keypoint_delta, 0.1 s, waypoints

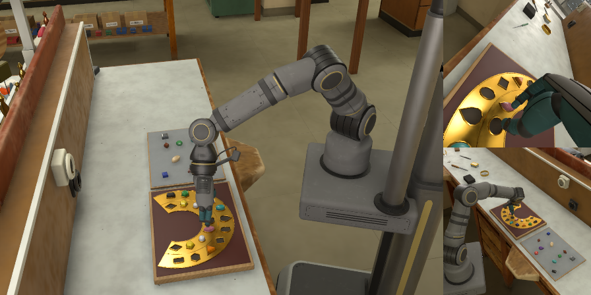R -52 764 793, 1 99 10, -10 10 -99, 10, tips 13 23 104, 13 56 106, 6 36 61. Base. Camera 808, -1 57 82, 100 3 0

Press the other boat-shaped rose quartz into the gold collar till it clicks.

R501510500t500499500i500500500m500500501 B500500500
